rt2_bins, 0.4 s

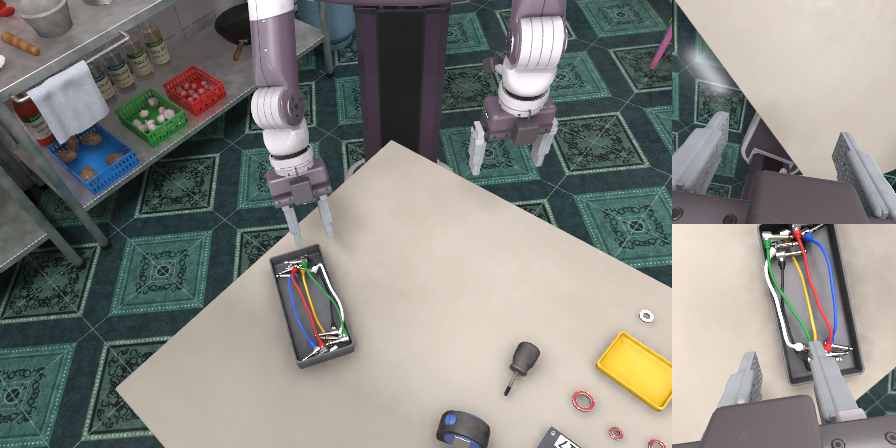R 629 -92 120, 38 19 -91, 40 -91 -3, 44. L 499 221 183, 0 -1 -100, 26 -96 1, 94. Camera 1136 94 832, -59 -17 -79, -15 98 -9

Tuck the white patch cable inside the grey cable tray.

0 153 140 118 138 99 136 136 128 129 128 128 128 128 0
